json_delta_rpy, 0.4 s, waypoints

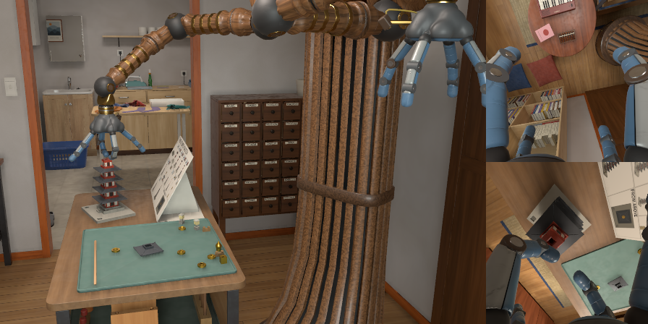R 496 -706 247, 1 -1 -100, 19 98 0, 40, tips 0 -30 163, 145 0 158, 0 30 163, -145 0 159. L 471 564 607, 0 0 -100, 0 -100 0, 195, tips 0 110 179, 110 0 179, 0 -110 179, -110 0 179. Base. Camera 1467 983 721, -70 -67 -25, -70 72 1

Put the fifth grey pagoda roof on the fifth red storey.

{"right": {"position": {"x": 37.0, "y": 135.4, "z": -44.0}, "rotation": {"roll": 0.3, "pitch": 0.5, "yaw": -1.4}, "thumb": {"thumb_x": 0.0, "thumb_y": 0.0, "thumb_z": 0.1}, "index": {"index_x": 0.2, "index_y": 0.0, "index_z": -0.3}, "middle": {"middle_x": 0.0, "middle_y": -0.8, "middle_z": -0.7}, "ring": {"ring_x": -1.8, "ring_y": 0.0, "ring_z": -1.8}}, "left": {"position": {"x": 0.7, "y": 0.2, "z": 0.0}, "rotation": {"roll": 0.0, "pitch": 0.1, "yaw": 0.0}}}
